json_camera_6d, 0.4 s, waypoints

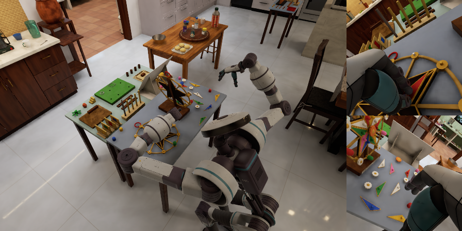R 436 -268 1648, 2 70 71, -79 -43 44, 119, tips 21 -14 152, 30 130 154, 6 130 155. L -92 98 1641, -2 70 71, 90 32 -29, 0, tips 22 -47 153, 34 -66 154, 9 -70 154. Base. Camera 2085, -2 -70 -71
{"right": {"position": [0.436, -0.268, 1.648], "rotation": [-0.618, 0.568, -0.543, -0.786, -0.432, 0.443], "gripper": 0.119, "thumb": [0.021, -0.014, 0.152], "index": [0.030, 0.130, 0.154], "middle": [0.006, 0.130, 0.155]}, "left": {"position": [-0.092, 0.098, 1.641], "rotation": [0.431, -0.638, 0.638, 0.902, 0.320, -0.289], "gripper": 0.000, "thumb": [0.022, -0.047, 0.153], "index": [0.034, -0.066, 0.154], "middle": [0.009, -0.070, 0.154]}, "base": [0.000, 0.000, 0.000]}

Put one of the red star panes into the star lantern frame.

{"right": {"position": [0.436, -0.268, 1.647], "rotation": [-0.618, 0.568, -0.543, -0.786, -0.432, 0.443], "gripper": 0.119, "thumb": [0.021, -0.014, 0.152], "index": [0.030, 0.130, 0.154], "middle": [0.006, 0.130, 0.155]}, "left": {"position": [-0.090, 0.099, 1.646], "rotation": [0.465, -0.602, 0.649, 0.885, 0.341, -0.317], "gripper": 0.000, "thumb": [0.022, -0.054, 0.151], "index": [0.033, -0.062, 0.153], "middle": [0.008, -0.065, 0.152]}, "base": [0.000, 0.000, 0.000]}
